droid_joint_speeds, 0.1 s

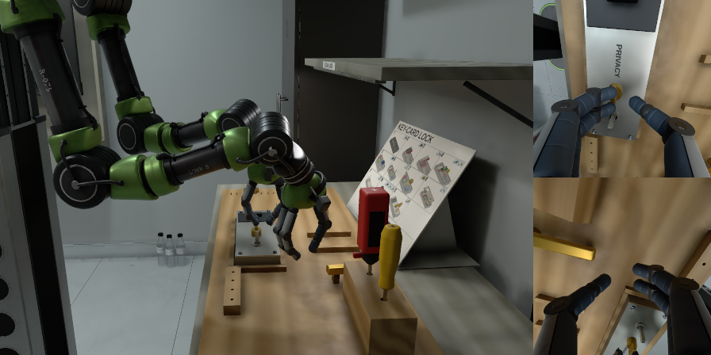R joints 8 6 103 21 -75 148, 554 -248 94, 0 0 -100, -91 -42 0, 28, tips 0 -23 145, 12 22 147, -12 22 146. L joints -40 13 94 -21 -80 -142, 482 -73 91, -10 0 -99, 99 0 -10, 15, tips 0 18 145, 12 -15 146, -12 -15 146. Torso joints 719. Base. Camera 439 -1056 465, 5 96 -27, 100 -5 0

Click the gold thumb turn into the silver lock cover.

[0.00, 0.02, -0.02, 0.00, 0.00, 0.00, 0.78, 0.000, 0.000, 0.000, 0.000, 0.000, 0.000, 0.000, 0.000, 0.000, 0.00, -0.02, -0.01, 0.00, 0.02, 0.02, 0.86, 0.000, 0.000, 0.000, 0.000, 0.000, 0.000, 0.000, 0.000, 0.000, -0.002, 0.000, 0.000, 0.00]
